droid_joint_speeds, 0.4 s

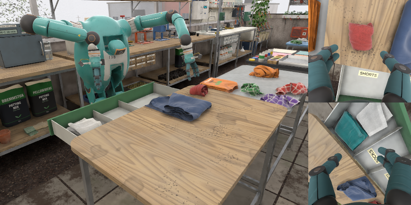R joints 86 87 -83 119 85 -74 -96, 421 -334 951, 15 -9 -98, -85 50 -18, 87, tips 0 -53 146, 12 52 147, -12 52 147. L joints 104 55 -111 80 -83 50 -31, 607 251 909, 29 2 -96, 23 -97 5, 102, tips 0 60 146, 12 -59 147, -12 -59 147. Torso joints 482. Base. Camera 1399 -901 1317, -65 65 -39, 71 70 -1

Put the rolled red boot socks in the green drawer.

[-0.05, 0.17, 0.01, -0.03, 0.05, 0.06, -0.24, 0.30, 0.000, 0.000, 0.000, 0.000, 0.000, 0.000, 0.000, 0.000, 0.000, -0.09, -0.07, 0.04, -0.16, -0.04, -0.10, -0.32, 0.12, 0.000, 0.012, 0.000, 0.000, -0.011, 0.000, 0.000, -0.011, 0.000, 0.000, 0.000, 0.000, 0.000]
